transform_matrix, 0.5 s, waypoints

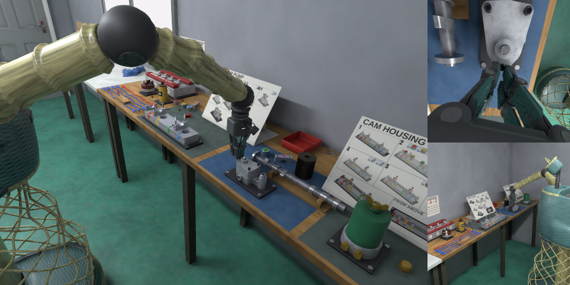R 863 -347 92, 0 1 -100, -100 4 0, 8. Base. Camera 336 -1075 641, 43 75 -49, 87 -49 2
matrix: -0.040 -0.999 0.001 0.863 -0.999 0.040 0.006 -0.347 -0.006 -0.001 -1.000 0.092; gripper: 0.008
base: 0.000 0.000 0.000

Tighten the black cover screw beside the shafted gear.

matrix: -0.710 -0.704 0.008 0.877 -0.704 0.710 0.007 -0.353 -0.011 -0.001 -1.000 0.093; gripper: 0.000
